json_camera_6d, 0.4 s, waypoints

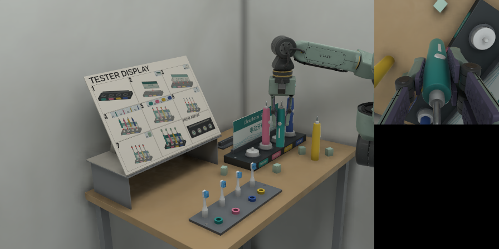R 318 -15 1369, 4 95 32, -97 -4 24, 26. Base. Camera 1442, -4 -95 -31
{"arm": {"position": [0.318, -0.015, 1.369], "rotation": [-0.243, 0.316, -0.917, -0.969, -0.038, 0.243], "gripper": 0.026}, "base": [0.000, 0.000, 0.000]}

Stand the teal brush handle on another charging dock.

{"arm": {"position": [0.287, -0.018, 1.364], "rotation": [0.221, 0.299, -0.928, -0.974, 0.105, -0.199], "gripper": 0.000}, "base": [0.000, 0.000, 0.000]}
